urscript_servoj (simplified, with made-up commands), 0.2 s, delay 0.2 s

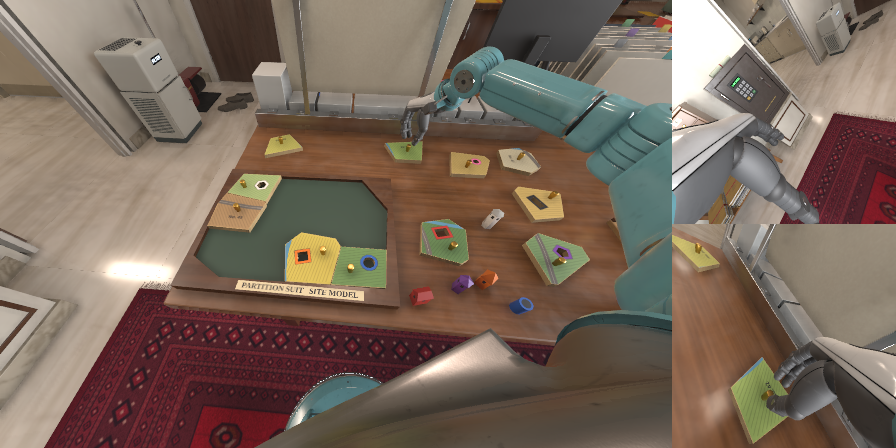R joints 91 63 -75 78 72 -55 19, 658 -440 58, 0 1 -100, 100 -1 0, 23, tips 15 28 125, 24 66 126, 6 66 125. L joints 119 145 -35 119 104 -113 13, 95 539 309, 0 0 -100, -78 -63 0, 96, tips 15 12 123, 21 -106 124, 4 -106 125. Torso joints 154. Base. Head -22 54. Camera 207 -27 435, 54 -22 -81, -37 -93 0
right: servoj([1.5910, 1.0995, -1.3061, 1.3672, 1.2622, -0.9589, 0.3254])
right: rq_move(195)
right: set_thumb([0.015, 0.028, 0.125])
right: set_index([0.024, 0.066, 0.126])
right: set_middle([0.006, 0.066, 0.125])
left: servoj([2.0816, 2.5342, -0.6105, 2.0742, 1.8236, -1.9753, 0.2270])
left: rq_move(0)
left: set_thumb([0.015, 0.012, 0.123])
left: set_index([0.021, -0.106, 0.124])
left: set_middle([0.004, -0.106, 0.125])
set_torso([0.154])
set_base([0.000, 0.000, 0.0000])
set_head([-0.3826, 0.9509])

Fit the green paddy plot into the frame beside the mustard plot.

right: servoj([1.5849, 1.1009, -1.3072, 1.3703, 1.2512, -0.9478, 0.3323])
right: rq_move(194)
